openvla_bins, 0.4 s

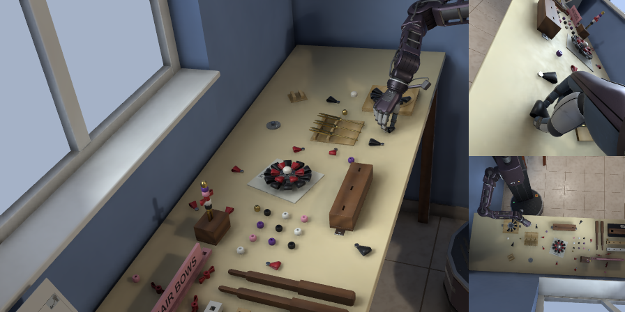R 480 -89 1833, 11 83 54, -76 42 -49, 9, tips 13 24 104, 13 53 105, 6 37 61, -8 34 55, -18 33 49. Base. Camera 1021, -13 -82 -55

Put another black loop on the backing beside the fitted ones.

134 88 123 124 104 112 15 128 128 128 128 128 128 128 128 127 128 129 127 129 129 127 128 128 128
